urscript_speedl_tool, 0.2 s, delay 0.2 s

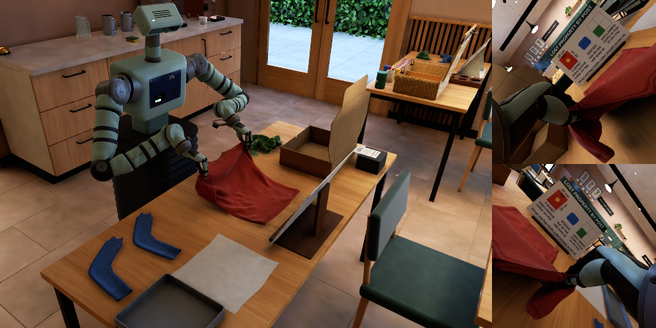R -147 821 1325, 23 96 -15, 80 -28 -54, 0, tips 11 35 105, 18 43 106, 2 44 105. L 23 823 1574, 22 96 -16, -80 27 54, 0, tips 10 -36 104, 18 -40 105, 3 -41 107. Base. Camera 968, 1 50 87, 100 -2 0

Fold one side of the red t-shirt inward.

speedl(in_tool([0.001, -0.121, 0.037, 0.19, -0.02, -0.01]), a=5) # right
rq_move(254) # right
set_thumb([0.000, 0.000, 0.000]) # right
set_index([0.000, 0.000, 0.000]) # right
set_middle([0.000, 0.000, 0.000]) # right
speedl(in_tool([0.000, 0.120, 0.040, -0.18, 0.02, 0.00]), a=5) # left
rq_move(255) # left
set_thumb([0.000, 0.000, 0.000]) # left
set_index([0.000, 0.000, 0.000]) # left
set_middle([0.000, 0.000, 0.000]) # left
set_base([0.000, 0.000, 0.00])
